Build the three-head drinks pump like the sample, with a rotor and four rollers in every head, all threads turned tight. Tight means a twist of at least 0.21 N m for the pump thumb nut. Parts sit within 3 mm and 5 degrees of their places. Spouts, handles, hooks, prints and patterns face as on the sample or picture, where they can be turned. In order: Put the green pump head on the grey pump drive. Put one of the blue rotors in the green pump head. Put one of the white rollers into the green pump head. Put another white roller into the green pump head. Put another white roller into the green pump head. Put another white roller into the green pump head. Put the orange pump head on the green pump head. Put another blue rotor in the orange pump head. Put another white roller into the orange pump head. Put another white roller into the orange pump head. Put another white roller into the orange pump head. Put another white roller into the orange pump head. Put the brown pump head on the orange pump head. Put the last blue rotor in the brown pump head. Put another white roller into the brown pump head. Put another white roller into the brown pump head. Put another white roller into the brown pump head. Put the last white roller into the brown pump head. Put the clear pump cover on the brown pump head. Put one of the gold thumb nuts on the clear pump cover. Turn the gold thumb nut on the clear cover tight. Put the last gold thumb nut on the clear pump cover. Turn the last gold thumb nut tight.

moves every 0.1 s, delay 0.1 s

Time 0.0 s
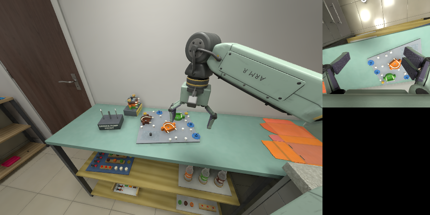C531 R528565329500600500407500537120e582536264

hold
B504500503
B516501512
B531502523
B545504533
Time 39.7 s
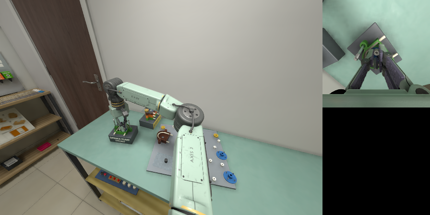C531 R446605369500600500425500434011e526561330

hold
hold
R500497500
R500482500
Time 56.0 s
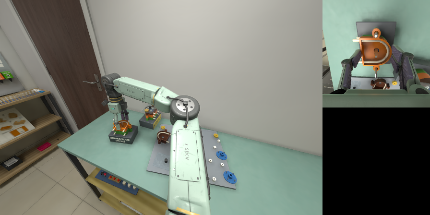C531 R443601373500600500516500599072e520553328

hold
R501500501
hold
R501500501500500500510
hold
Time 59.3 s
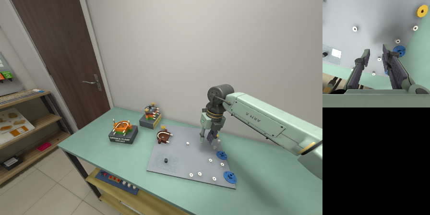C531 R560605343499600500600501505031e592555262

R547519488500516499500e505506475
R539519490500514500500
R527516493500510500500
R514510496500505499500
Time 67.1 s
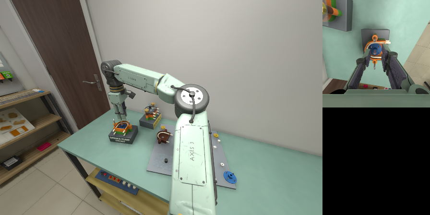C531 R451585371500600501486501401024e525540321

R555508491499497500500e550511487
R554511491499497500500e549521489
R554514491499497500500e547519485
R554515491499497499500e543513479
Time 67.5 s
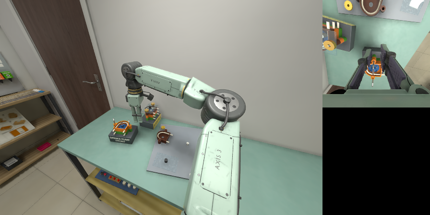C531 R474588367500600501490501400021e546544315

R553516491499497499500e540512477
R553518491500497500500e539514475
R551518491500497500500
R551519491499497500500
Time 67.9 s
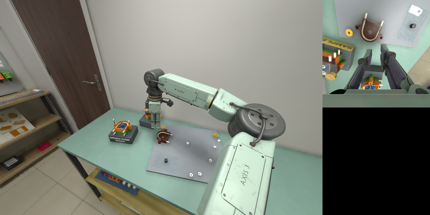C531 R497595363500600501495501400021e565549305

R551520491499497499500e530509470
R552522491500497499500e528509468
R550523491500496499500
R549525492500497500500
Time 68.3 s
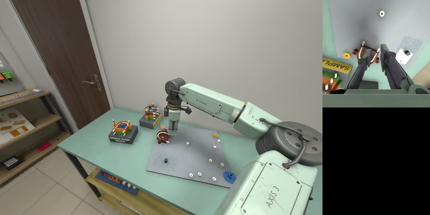C531 R519603359500600500500500400021e578554292

R541524493500497500500
R532522495
R518515497499499499500
R507507499
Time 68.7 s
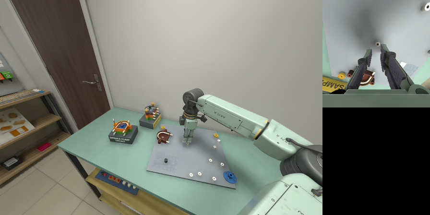C531 R537614356500600501504501400021e587561281

hold
R500500500
hold
R500503500
R500508499
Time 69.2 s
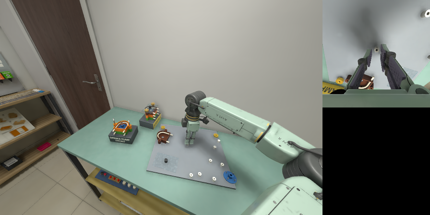C531 R539615356500600500504500400021e588562280

R500511499
R501509500
R500506500501500500487
R500504500
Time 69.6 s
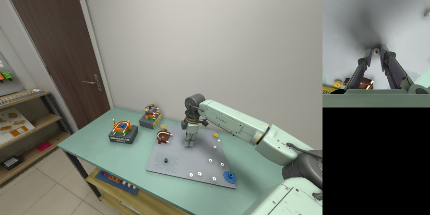C531 R539619355500600500504500400021e588563280

hold
hold
hold
hold
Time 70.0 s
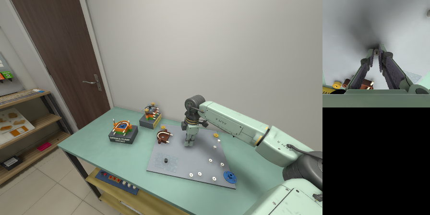C531 R539620355500600501504501400011e588564280

R500500500500499500497
R500500500500499500497
R500500500500500500497
R500500500500501500497
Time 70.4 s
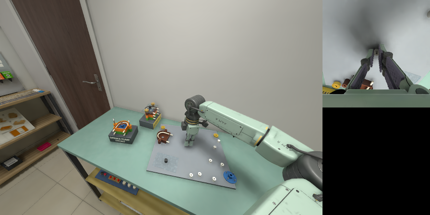C531 R539620355500600501505501400011e588564280

R500500500500500500497
R499493500499500500497
R497482500500499500497
R488473502500498500497
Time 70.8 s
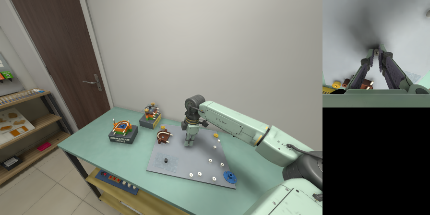C531 R539619355500600500505500400011e588563280

R474469504500498500497
R462469506500497500497
R456472507500496500497e480486527
R454476507500496500497
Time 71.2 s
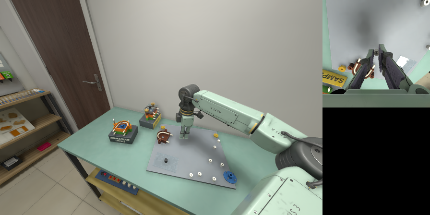C531 R529606357500600500508500400011e583556285

R452478507500496501497
R452480508500496500500
R451481508500496500500
R450483508500497500500
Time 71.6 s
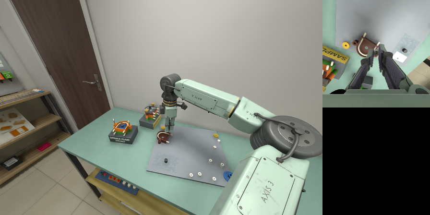C531 R508597360500600500514500401011e572550298

R450484507500496501500
R450485507500496501500e465494525
R449486508500496501500e462495525
R448488509501496500500e459494523
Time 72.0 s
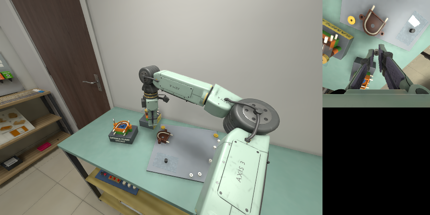C531 R487589363500600500520500402011e557545309

R448489508501496500500e457494521
R449492508501497500500e456497519
R448494508500497501500
R447498508500496501500
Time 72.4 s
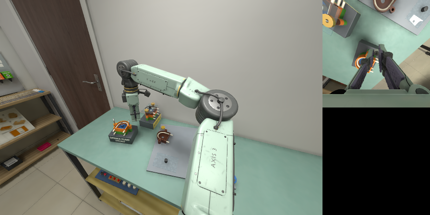C531 R464585367501600500525500403011e538543319

R448503508501496500500
R457510507501497500500
R472516505501497501500
R488522503
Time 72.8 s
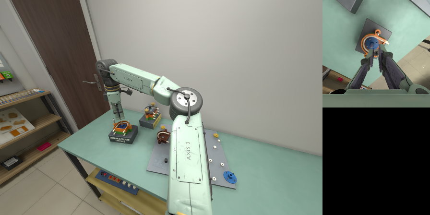C531 R443586370501600499530499405011e518544325

R497526501
R500522500
R500510500500500500497
R500501500500500500497
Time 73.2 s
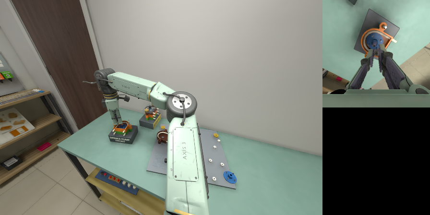C531 R440595370500600500532500405011e517549327

R500499500500500500497
R500500500500500500497
R500500500500500500497
R500500500500500500497
R500500500500500500497
R500500500500500500497
R500500500500500500497
R500502500500500500497
R500506500500500500497
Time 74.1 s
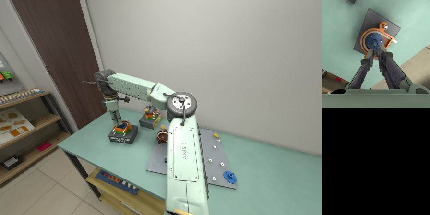C531 R439596371500600500532500405011e517549327

R500509500
R500509500
R500506500
hold
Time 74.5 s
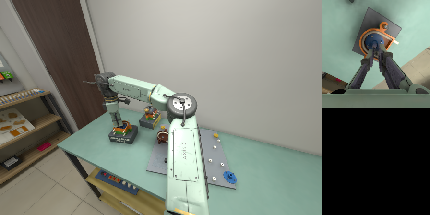C531 R439599370500600500532500405011e518550327

hold
R500500500500500500497
R500500500500500500497
R500500500500500500497
R500500500500500500497
R500500500500500500497
R500500500500500500497
R500500500500500500497
R500500500500500500497
R500500500500500500506
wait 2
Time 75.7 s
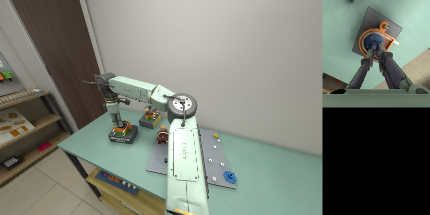C531 R439599371500600500532500405011e518550327

hold
R500490500
R500473500
R503467497500498500504
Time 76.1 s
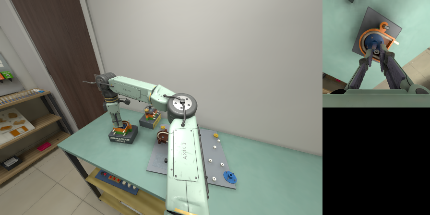C531 R440598371500600500532500405017e518550327

R510476493500496500500
R522488487500493500500
R535496479500489500500
R544501473500487500500e551502488
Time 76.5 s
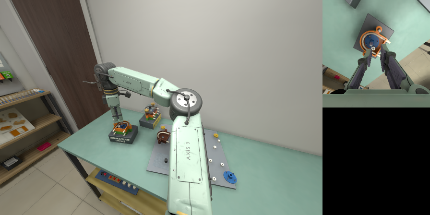C531 R444588367500600500537500407021e522545324

R547504472499486500500
R547507472499486499500
R547509471499486499500
R546510471499486500500
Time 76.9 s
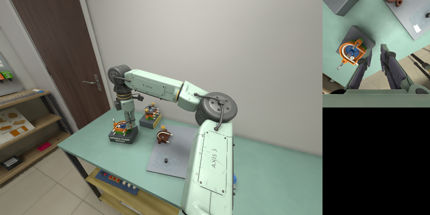C531 R463589356500600501555501417021e544546318

R546511471499485500500e546516476
R547511471499485499500e545519474
R546512471499486499500e542520472
R546513471499486499500e541518467
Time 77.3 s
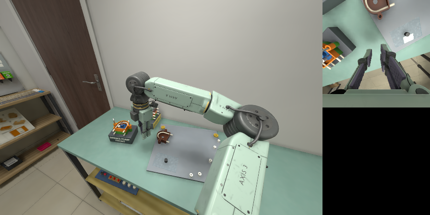C531 R483593344500600501572501430021e564552307

R546514472499486500500e538508458
R545515472499485500500e536509454
R544515472499486499500e532509452
R545517472499486499500e530509447
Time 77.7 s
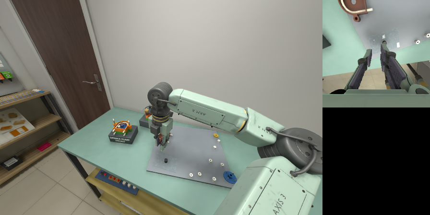C531 R502599331499600501585501447021e581557290

R545517473499486500500e526507442
R543518474499486500500e521509443
R542521474499486499500e518515444
R535522478500488499500e511511450
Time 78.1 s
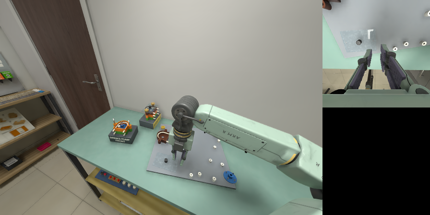C531 R522607320499600500594501466021e593562265

R524520485500491499500e506506463
R514515491499494499500e503505480
R505507497499497500500
hold
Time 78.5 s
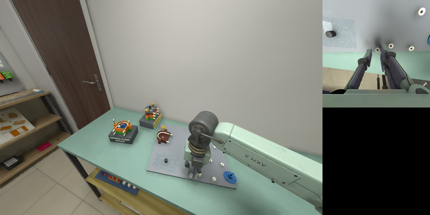C531 R533615312500600500598500480021e596566249

hold
R500500500
R500503500
R500508500
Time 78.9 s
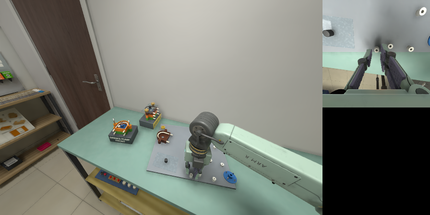C531 R533615312500600500598500480021e596566249

R500510500
R500509500
R500506500500500500487
R500504500
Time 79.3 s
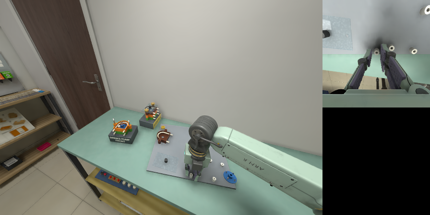C531 R533619312500600500598500480021e597568249

hold
hold
hold
hold
